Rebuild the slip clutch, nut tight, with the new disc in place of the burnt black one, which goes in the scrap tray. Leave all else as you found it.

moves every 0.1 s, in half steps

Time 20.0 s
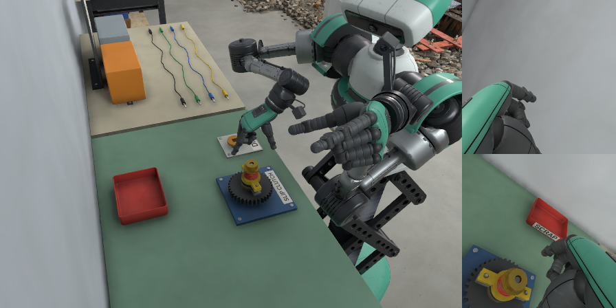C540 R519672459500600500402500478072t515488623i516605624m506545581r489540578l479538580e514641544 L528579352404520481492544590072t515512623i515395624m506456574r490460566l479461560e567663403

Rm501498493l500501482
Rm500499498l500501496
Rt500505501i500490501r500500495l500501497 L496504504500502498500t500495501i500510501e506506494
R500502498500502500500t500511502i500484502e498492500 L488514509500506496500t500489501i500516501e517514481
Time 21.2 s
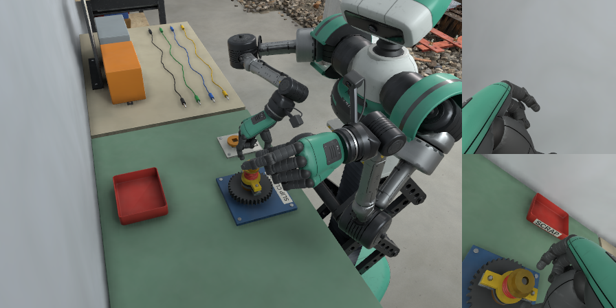C540 R518677457500600500401500484032t515513625i515576625m506543574r490540566l478539559e513636542 L512604369410541518536543583045t515494624i515413625m506456574r490460566l478460559e584678396

R498512494500506500500m500500501e498488492 L485574551497532482500
R500512494500504500500e498488494 L489574553497532484500
R500512496500504500500e499496490 L491574553499532484500
R498512496500504500500e500500492 L495574552499532482500
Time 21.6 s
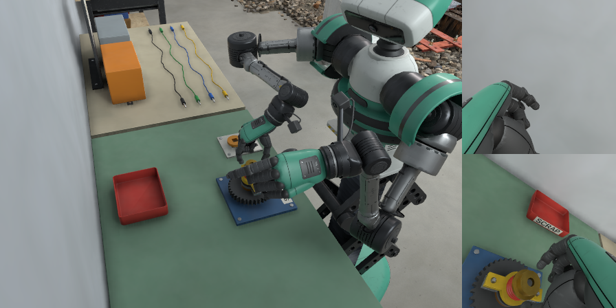C540 R518679456500600500401500488032t515514625i515579625m506544575r490541566l479539560e513634540 L510621381423551537559539571048t515496624i515410626m506456575r490460566l478460559e592684399

R498512496500506498500 L499576552497534482500
R498510496 L503574550497534482500
R500510496500504500500 L507574548497532482500
R500506496 L510572546497532482500
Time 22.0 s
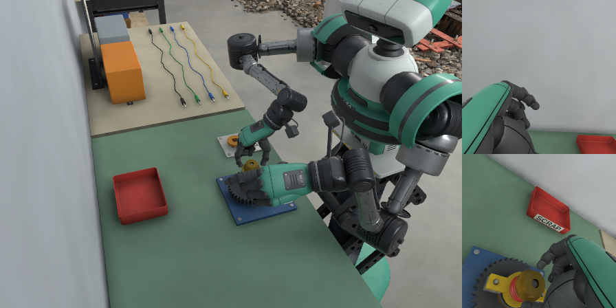C540 R518682455501600500400501492032t515514625i515579625m506544575r490541566l479539560e513635539 L511638393441562552579531553048t515496624i515410626m506456575r490460566l478460559e598688401

R500504498 L512570543497532482500
L516570541497532482500
L520572539497532482500
L522570537499532482500
